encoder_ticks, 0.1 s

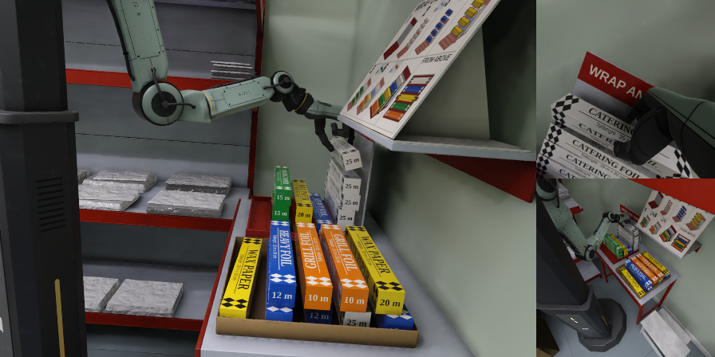R joints 19 8 98 -26 -50 41, 659 -261 1042, 39 -18 -90, 56 -73 39, 23, tips 19 30 148, 19 89 150, 8 54 76, -13 52 68. Torso joints 827. Base. Camera -382 -790 1210, 77 59 -25, 62 -78 7
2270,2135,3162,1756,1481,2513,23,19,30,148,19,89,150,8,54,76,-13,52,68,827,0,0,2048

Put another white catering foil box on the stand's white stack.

2277,2138,3162,1775,1486,2501,8,21,46,145,21,74,147,8,54,77,-13,52,68,827,0,0,2048
